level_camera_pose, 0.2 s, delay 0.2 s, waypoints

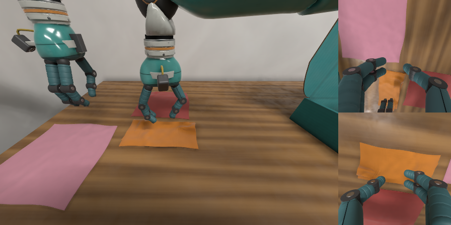R -17 183 253, 0 100 0, -99 0 -16, 36, tips 0 -27 145, 12 26 146, -12 26 147. L -215 132 263, 0 100 0, 0 0 100, 33, tips 0 25 145, 12 -24 146, -12 -24 146. Base. Head 0 35. Camera 1055, 0 57 82, 100 0 0
R496546313500600500401500484036t500500500i500500500m500500500 L446533316500600500500500600033t500500500i500500500m500500500 B500500500 E500500

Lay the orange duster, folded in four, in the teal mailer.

R494549313500600500400500505036 L444533316500600499500501600033t500501500m500499500 E497499
